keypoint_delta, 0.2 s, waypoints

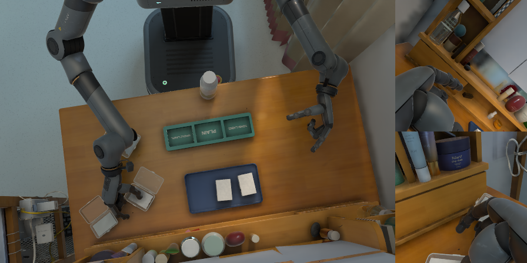R -211 1413 -13, 55 73 -41, -61 1 -79, 35, tips 17 11 123, 27 81 125, 6 44 75, -13 40 67. L 315 1315 204, -80 18 -57, -59 -8 80, 71, tips 17 13 122, 29 -105 124, 6 -44 75, -13 -40 67. Base. Camera 1449, 0 99 16, 100 0 0

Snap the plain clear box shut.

R497500501500500500500500500t500500500i500500500m500500500r500500500 L500500500497500503503501496t500500500i500500500m500500500r500499500 B500500500
